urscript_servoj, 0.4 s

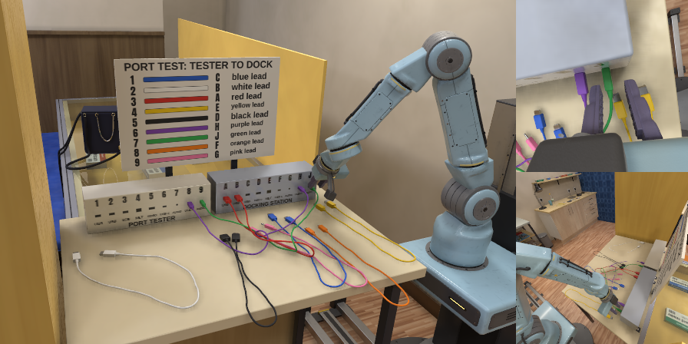R joints 11 17 -22 132 -72 27 114, 381 -286 69, 6 -57 -82, -100 0 -8, 25. Torso joints 428. Base. Camera 1055 758 599, -39 -84 -38, -91 41 5
servoj([0.1951, 0.2967, -0.3775, 2.2957, -1.2645, 0.4715, 1.9817])
rq_move(167)
set_torso([0.428])
set_base([0.000, 0.000, 0.0000])

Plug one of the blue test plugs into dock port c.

servoj([0.1532, 0.3184, -0.2819, 2.1729, -1.1336, 0.5649, 1.8070])
